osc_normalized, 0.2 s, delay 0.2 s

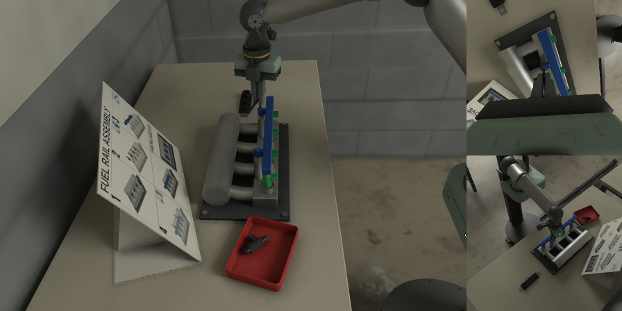R 607 -207 171, 0 1 -100, -96 29 0, 4. Camera 543 707 729, 12 -77 -63, -99 -10 -8

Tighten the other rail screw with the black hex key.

[-0.012, 0.013, 0.000, 0.000, 0.000, 0.000, 1.00]
